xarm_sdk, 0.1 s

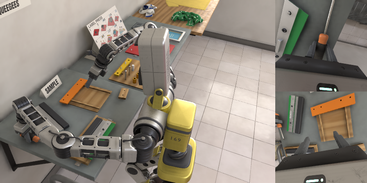R 426 -135 1023, 40 9 -91, -4 -99 -12, 80. L 599 194 875, 0 0 -100, 9 100 0, 32. Base. Camera -77 853 1861, 19 -75 -63, -96 -29 5
right.set_servo_cartesian([426.0, -134.6, 1022.8, -172.7, -23.1, -5.0])
right.set_gripper_position(615)
left.set_servo_cartesian([599.1, 193.5, 874.8, 179.8, 0.0, 174.8])
left.set_gripper_position(246)
base.move(0.0, 0.0, 0.0)

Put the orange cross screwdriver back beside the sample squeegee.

right.set_servo_cartesian([426.1, -134.8, 1022.8, -172.7, -23.1, -5.0])
left.set_servo_cartesian([599.1, 193.5, 866.8, 179.8, 0.0, 174.6])
left.set_gripper_position(168)
base.move(-0.1, 0.0, 0.0)
